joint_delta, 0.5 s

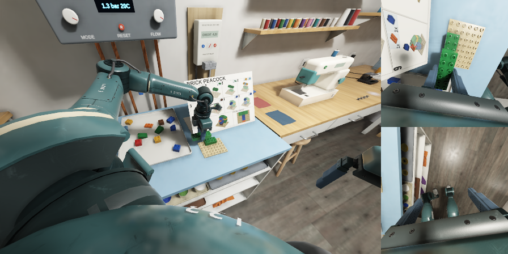R joints 99 41 -86 114 -80 96 -106, 394 -135 1008, 0 0 -100, 0 -100 0, 110. L joints 97 61 -113 102 -90 72 11, 446 317 853, 0 0 -100, -51 -86 0, 31. Torso joints 364. Base. Head 43 42. Camera 90 57 1299, 54 51 -67, 68 -73 0

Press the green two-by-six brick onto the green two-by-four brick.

L461399517397516482508469 B500500500 E499500
